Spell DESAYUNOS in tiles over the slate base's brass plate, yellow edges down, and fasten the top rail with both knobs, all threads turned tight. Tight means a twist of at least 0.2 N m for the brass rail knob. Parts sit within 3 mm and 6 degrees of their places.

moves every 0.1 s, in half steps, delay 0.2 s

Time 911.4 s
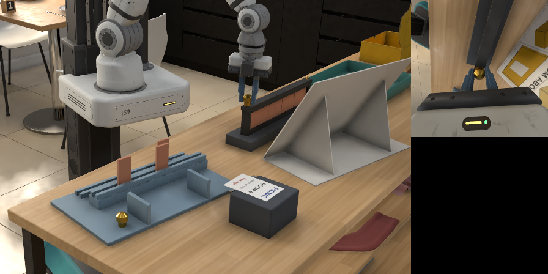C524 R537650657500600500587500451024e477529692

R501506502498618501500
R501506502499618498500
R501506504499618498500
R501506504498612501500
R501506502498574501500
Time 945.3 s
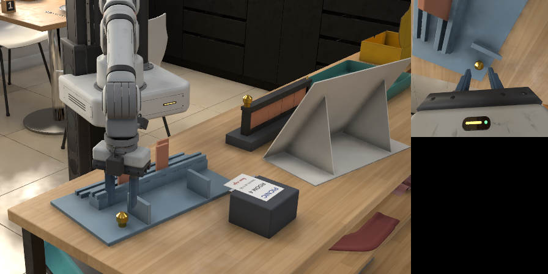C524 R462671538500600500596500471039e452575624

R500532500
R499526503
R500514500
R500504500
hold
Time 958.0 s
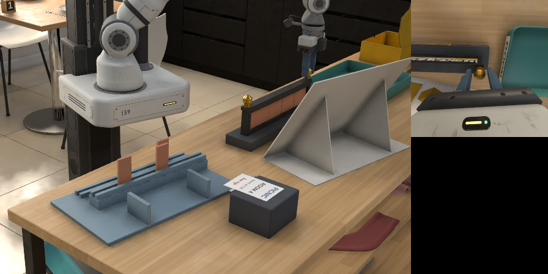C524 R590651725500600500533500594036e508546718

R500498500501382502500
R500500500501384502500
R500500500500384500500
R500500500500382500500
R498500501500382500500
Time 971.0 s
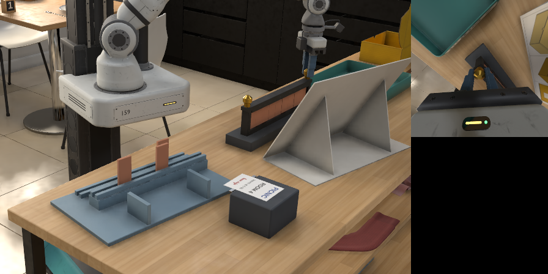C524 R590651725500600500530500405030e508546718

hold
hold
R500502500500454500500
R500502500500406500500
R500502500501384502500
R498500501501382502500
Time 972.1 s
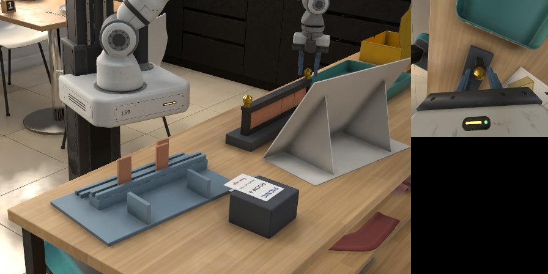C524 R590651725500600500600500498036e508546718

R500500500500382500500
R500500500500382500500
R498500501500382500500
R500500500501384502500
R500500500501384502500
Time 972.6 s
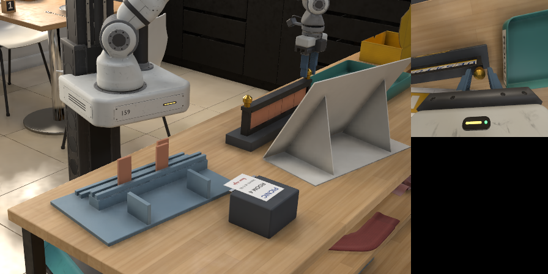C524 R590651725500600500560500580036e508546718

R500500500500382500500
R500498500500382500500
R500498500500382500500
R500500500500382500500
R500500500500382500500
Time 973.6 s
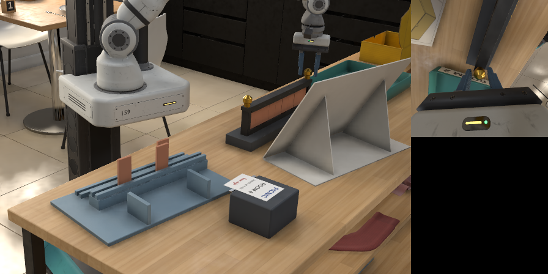C524 R590651725500600500400500503036e508546718

R500500500500382500500
R498498501500382500500
R498498501500382500500
R500500500501390502464
R500500500501430502500
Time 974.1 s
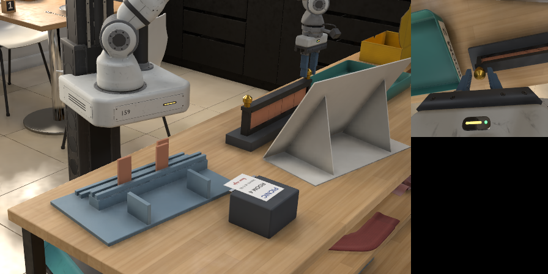C524 R590651725500600500447500415036e508546718

R500500500500472500500
hold
hold
hold
R500500500500546500500
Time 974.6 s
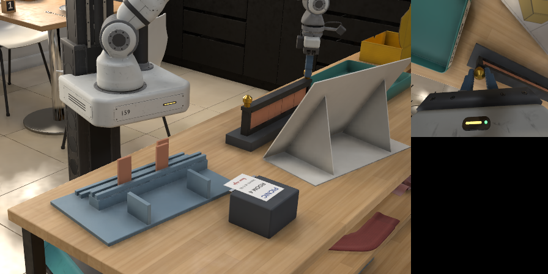C524 R590651725500600500486500401024e508546718

R500500500500592500500
R500500500499616498500
R500500500499618498500
R500500500499618498500
R500500500499618498500
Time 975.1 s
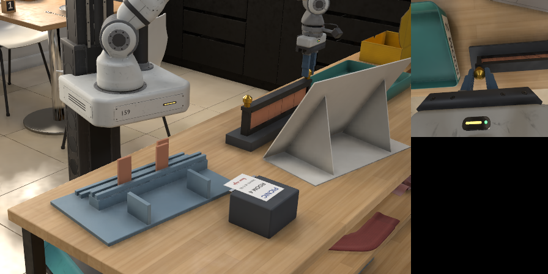C524 R590651725500600500424500435024e508547718

R500500500499618498500
R500500500499618498500
R500500500499618498500
R500498500499618498500
R500498500499618498500
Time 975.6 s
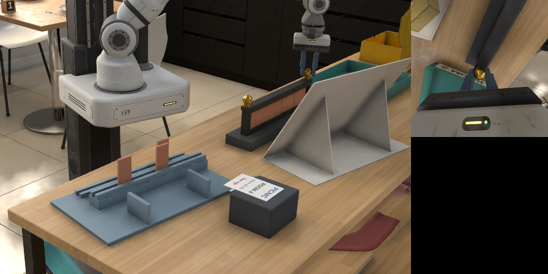C524 R590651725500600500403500522024e509547718

R500498500499618498500
R500498500499618498500
R500498500499618498500
R500498500499618498500
R500498500497618499500
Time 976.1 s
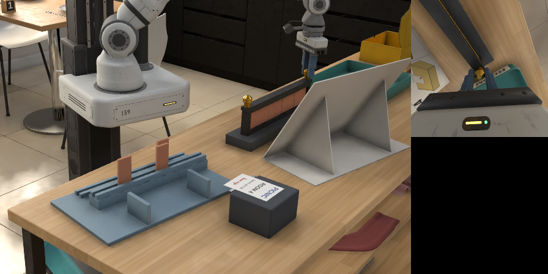C524 R590651725499600500480499598024e509547718

R500498500497618499500
R500498500497618499500
R500498500499618498500
R500498500499618498500
R500498500499618498500
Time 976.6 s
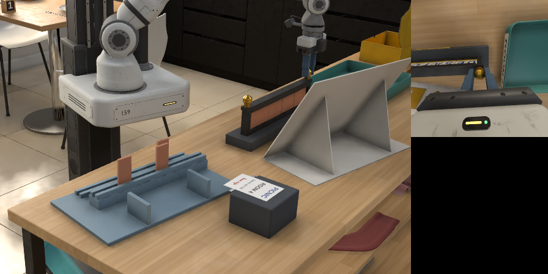C524 R590651725500600500575500566024e508547718

R500498500499618498500
R500498500499618498500
R500498500499618498500
R500498500499618498500
R500498500499618498500
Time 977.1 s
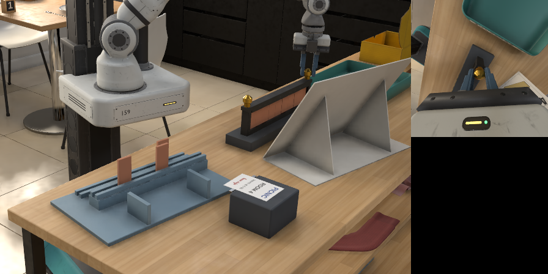C524 R590651725500600500595500469024e509547718

R500498500499618498500
R500498500499610498500
R500498500499572498500
R500498500497530499512
hold
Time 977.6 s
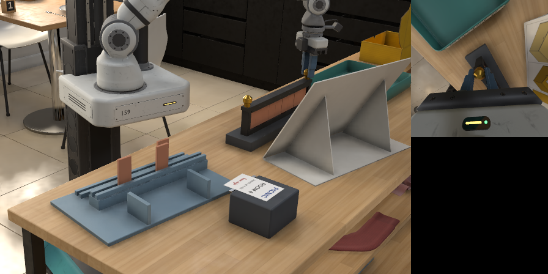C524 R590651725500600501532501405024e508547718

hold
hold
hold
hold
R500500500500454500500
R500502500500410500500
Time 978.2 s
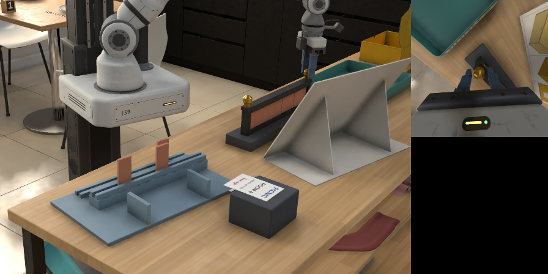C524 R590651725500600500530500405036e508547718

R500502500501388502500
R500500500501386502500
R500500500501386502500
R499498498500386500500
R500500500500386500500
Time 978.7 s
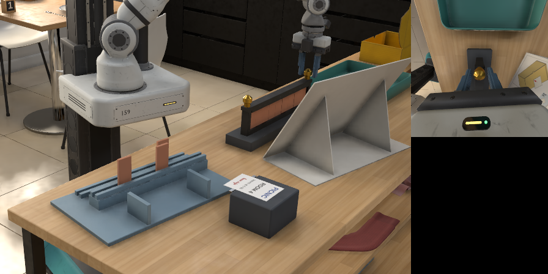C524 R590651725500600500594500465036e509547718

R500500500501386502500
R500500500501386502500
R500500500501386502500
R500498500500386500500
R500500500500386500500
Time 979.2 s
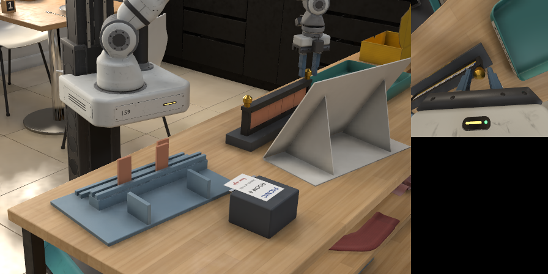C524 R590651725500600500580500560036e508547718

R500500500501388502500
R498500501501388502500
R500500500501386502500
R500498500500386500500
R500500500500386500500
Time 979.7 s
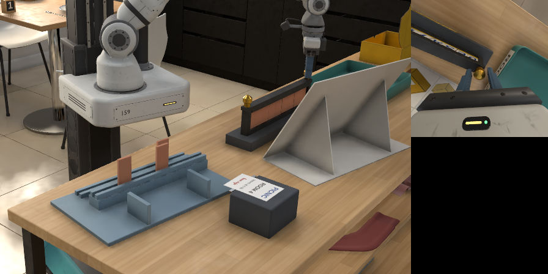C524 R590651725500600500492500600036e508547718

R500500500500386500500
R500500500500386500500
R500498500500394500464
R500498500500432500500
R500500500500472500500
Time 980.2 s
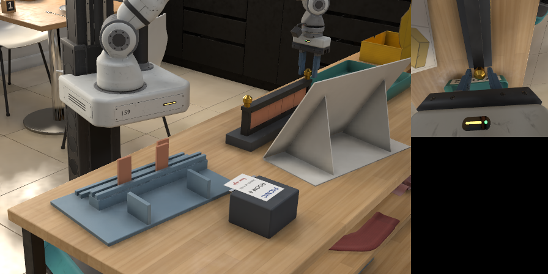C524 R590651725500600500417500555036e508547718

hold
hold
hold
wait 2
R500500500500546500500
R500500500500592500500
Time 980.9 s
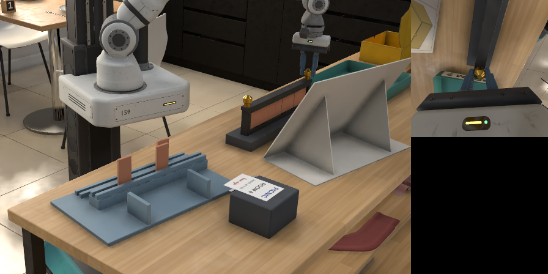C524 R590651725500600500407500537024e508546718

R500500500500616500500
R500500500500616500500
R500500500500616500500
R500500500500616500500
R500500500499618498500
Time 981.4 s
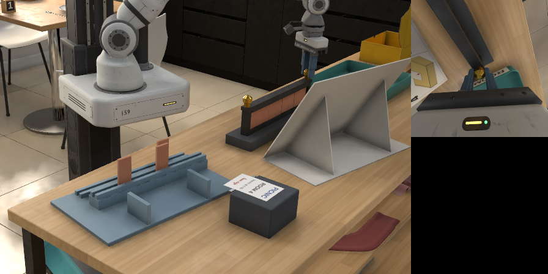C524 R590651725500600500473500596024e508547718

R500500500497618499500
R500500500498616501500
R500500500500616500500
R500500500500616500500
R500500500499618498500
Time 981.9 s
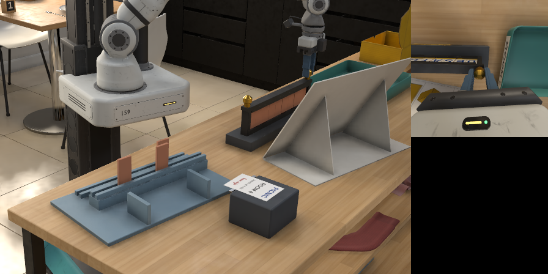C524 R590651725500600500569500573024e508547718

R500500500499618498500
R500500500499618498500
R500500500500620500500
R500500500500620500500
R500500500500620500500
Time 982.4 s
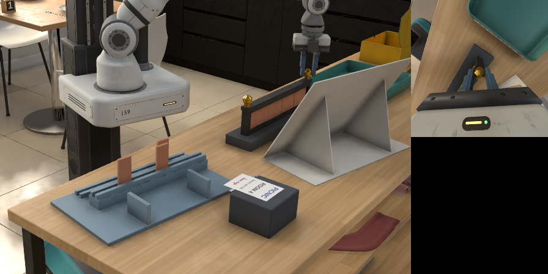C524 R590651725500600500598500479025e508547718

R500500500499616498500
R500500500499596498500
R500500500500572500500
R500500500500548500500
R500500500500532500500
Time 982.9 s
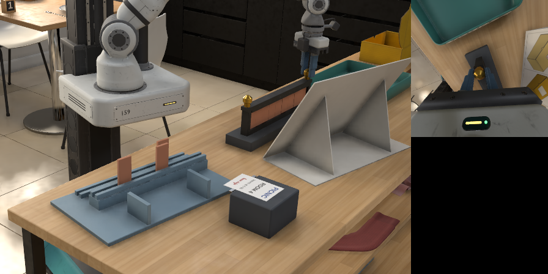C524 R590651725500600500547500412025e508547718

R500500500500520500500
R500500500500512500500
R500500500500508500500
hold
hold
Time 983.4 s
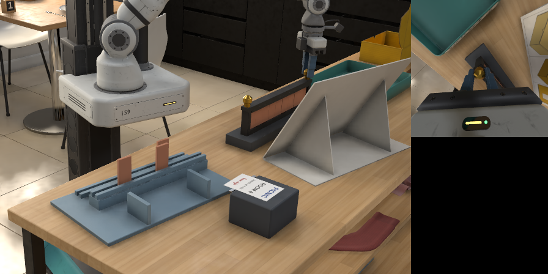C524 R590651725500600500531500405024e508547718

R500500500500500500515
hold
hold
hold
hold
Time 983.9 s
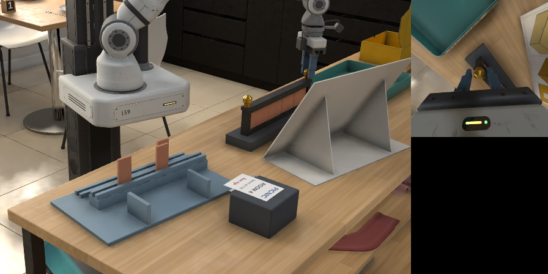C524 R590651725500600500530500405039e508547718

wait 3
R500500500500456500500
R500500500500414500500
R500500500500392500500
R500500500500390500500
R500500500500390500500
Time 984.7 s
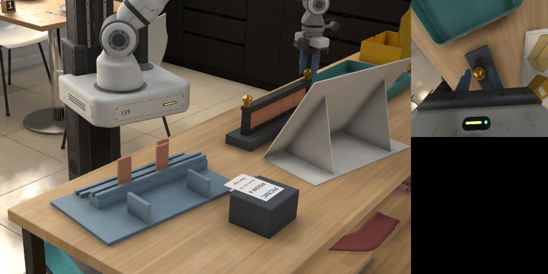C524 R590651725500600500564500423039e508547718

R500500500500390500500
R500500500501390502500
R500500500501390502500
R500500500501390502500
R500500500500388500500
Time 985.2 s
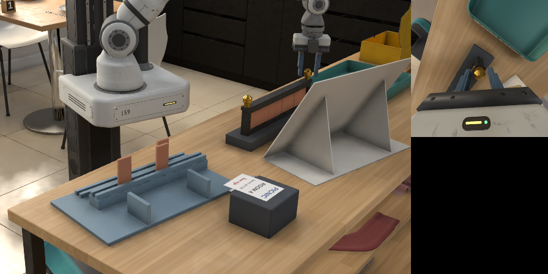C524 R590651725500600500598500519039e509547718

R500498500500388500500
R500498500500390500500
R500500500500390500500
R497500499501390502500
R500500500501390502500
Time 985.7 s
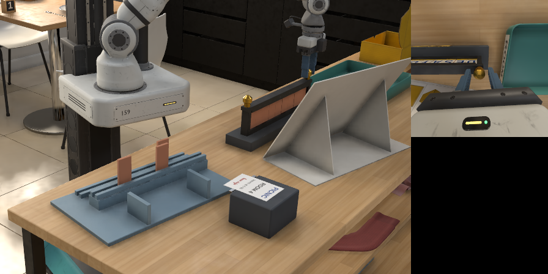C524 R590651725500600500538500592039e508546718

R500500500500390500500
R500500500500390500500
R498498501500390500500
R500500500500390500500
R500500500500390500500
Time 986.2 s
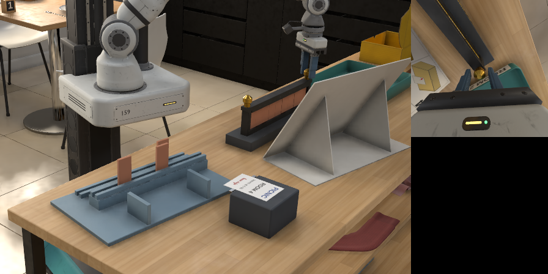C524 R590651725500600500445500584039e508546718

R500500500498390501500
R500500500498396501461
R500500500500432500500
hold
R499498498500496500500
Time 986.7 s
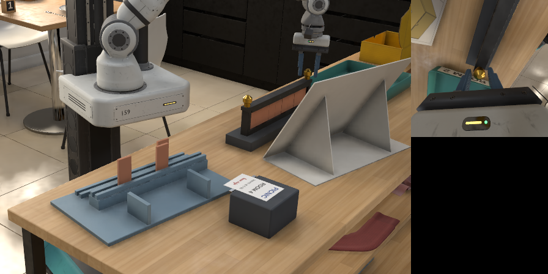C524 R590651725500600500401500512029e508547718

hold
hold
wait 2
R500498500500544500500
R500498500500588500500
R500500500500614500500
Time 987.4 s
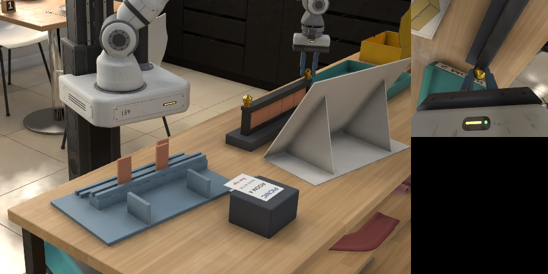C524 R590651725500600500402500519025e508547718

R500500500499614498500
R500500500499616498500
R500500500500616500500
R500500500500616500500
R500500500499616498500
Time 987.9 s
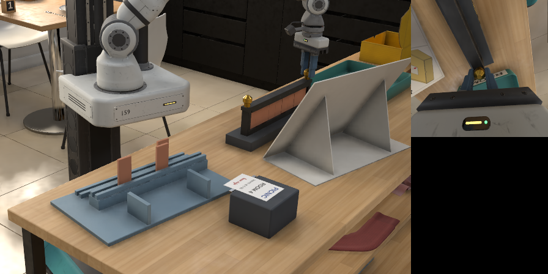C524 R590651725500600500462500593025e508547718

R500500500499614498500
R500500500499614498500
R500500500500616500500
R500500500500616500500
R500500500500616500500
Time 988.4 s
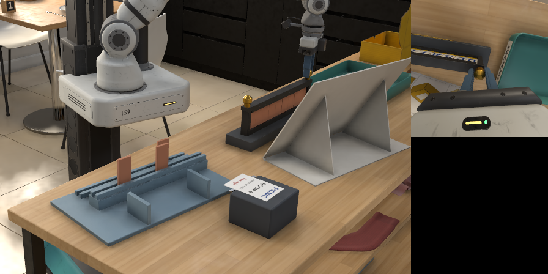C524 R590651725500600500557500582025e508547718

R502500499499616498500
R501500497499614498500
R500500500499614498500
R500500500500616500500
R500500500500616500500
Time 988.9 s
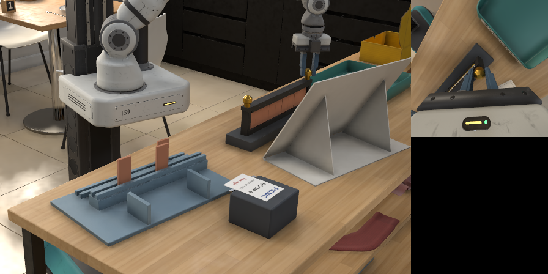C524 R590651725500600500600500497025e508546718

R500502500500616500500
R500502500499612498500
R500500500499594498500
R500500500500570500500
R500500500500548500500
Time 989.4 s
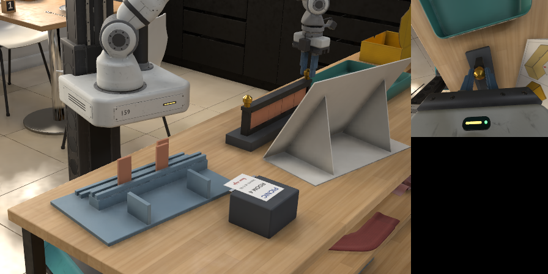C524 R590651725500600500556500417025e508546718

R500500500500532500500
R500500500500520500500
R500500500500514500500
hold
hold
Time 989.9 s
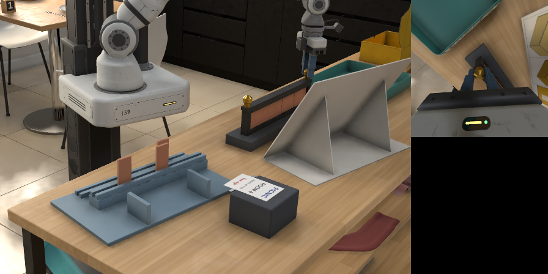C524 R590651725500600500532500405024e508547718

hold
R500500500500500500515
hold
hold
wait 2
R500500500
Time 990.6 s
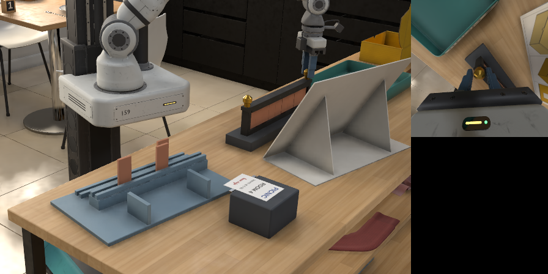C524 R590651725500600500531500405039e508547718

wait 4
R500482500
R500460500
R497434499
R491420499
R471414498
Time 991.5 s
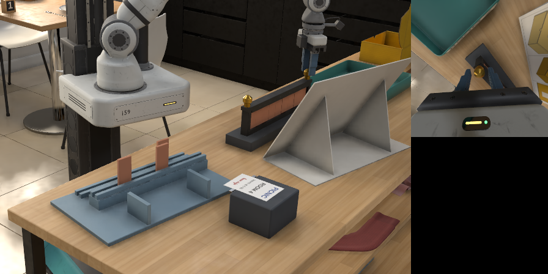C524 R590646725500600500531500405039e506544718

R449418496
R431430495
R427442494
R440458495
R460472496
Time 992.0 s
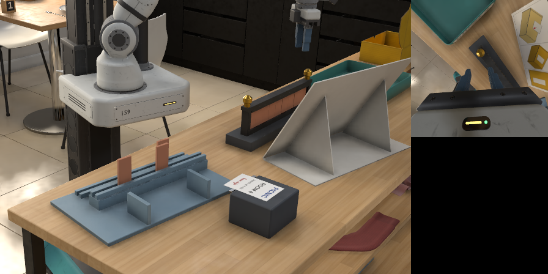C524 R579626724500600500531500405039e490533717

R482488498
hold
hold
R504504500500488500500
R508506499500474500500
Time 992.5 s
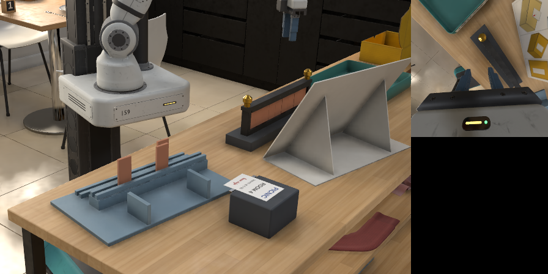C524 R572621723500600500531500405039e484530716

R513512501500456500500
R518514502500440500500
R520516503500430500500
R522516502500428500500
R520518501500428500500
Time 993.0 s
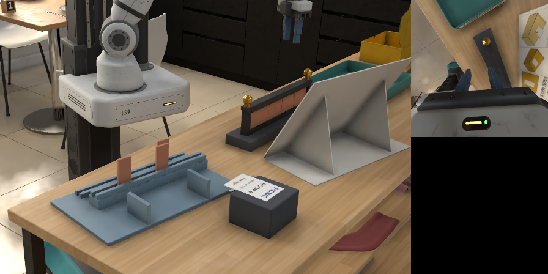C524 R575624724500600500562500421039e488532716

R520516501500428500500
R520516501500428500500
R522518502500428500500
R522518502500426500500
R520518503500426500500
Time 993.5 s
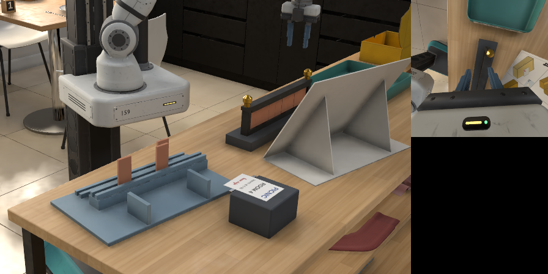C524 R580628724500600500597500474039e494535717

R520516501501428502500
R520516501501428502500
R520518501500428500500
R518520502500428500500
R516518502500430500500
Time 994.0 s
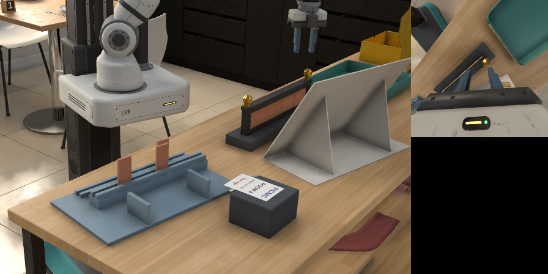C524 R586633724500600500593500538039e500539717

R513520501500438500500
R511528502500458500500
R511540500500480500500
R507552502500494500500
R504554499
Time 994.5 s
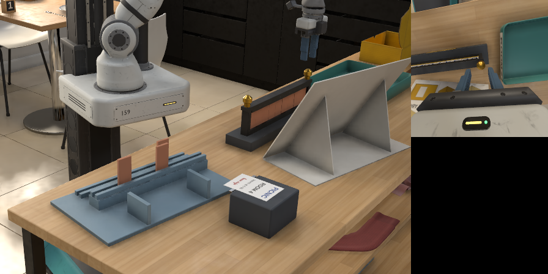C524 R589639725500600500563500578039e505543718

R500548500
R500538500
R498522501
R498508501
R500500500
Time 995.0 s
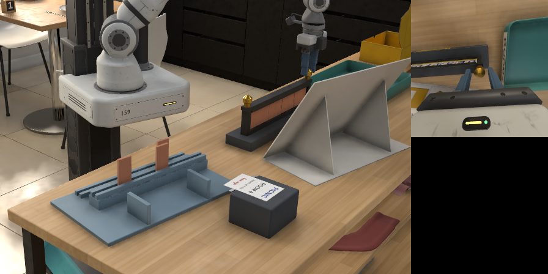C524 R590651725500600500562500578039e508547718

hold
hold
hold
R500498500500500500461
hold
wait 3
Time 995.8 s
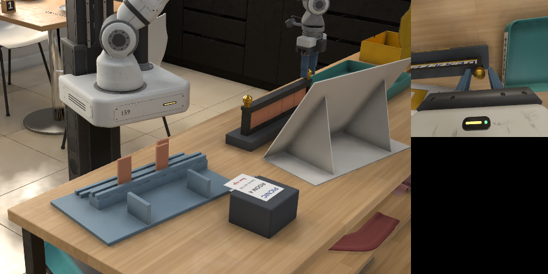C524 R590651725500600500562500578033e509547718

hold
hold
hold
R500500500500538500500
R500500500499576498500
R500500500499598498500
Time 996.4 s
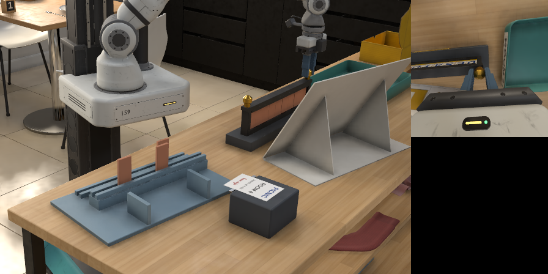C524 R590651725500600500568500573025e509547718

R500500500500600500500
R500500500500600500500
R500500500500602500500
R500500500499602498500
R500500500499598498500
